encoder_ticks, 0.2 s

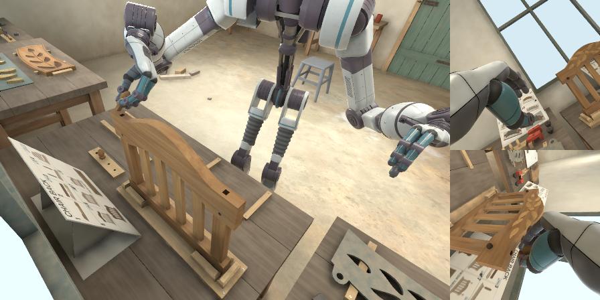R joints 43 46 -11 128 53 -72 -52, 674 -256 1109, 71 -21 -67, 25 97 -3, 11, tips 22 42 152, 33 72 154, 9 74 154. L joints -5 20 50 129 97 -54 -49, 462 474 1064, 73 -26 -63, -58 24 -78, 51, tips 21 -22 153, 33 -94 154, 9 -94 155. Torso joints 509. Base. Camera 1083 277 1465, -69 -33 -65, -49 87 7
2535,2572,1918,3504,2655,1233,1461,11,22,42,152,33,72,154,9,74,154,1992,2280,2616,3515,3150,1434,1496,51,21,-22,153,33,-94,154,9,-94,155,509,0,0,2048

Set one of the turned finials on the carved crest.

2569,2571,1914,3479,2702,1197,1477,0,22,53,149,32,67,153,8,67,151,1992,2280,2616,3515,3150,1434,1496,51,21,-22,153,33,-94,154,9,-94,154,509,0,0,2048
